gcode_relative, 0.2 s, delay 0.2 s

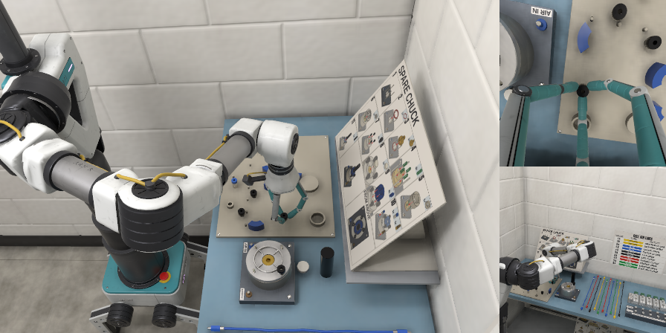R 552 -129 43, 0 0 -100, 35 94 0, 15, tips 0 -14 199, 12 7 199, -12 6 199. Base. Camera 591 -821 1073, -10 64 -76, 99 5 -9

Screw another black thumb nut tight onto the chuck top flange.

G91 G1 X-0.6 Y-9.2 Z6.9 A-0.3 B0.2 C11.9 S0.0
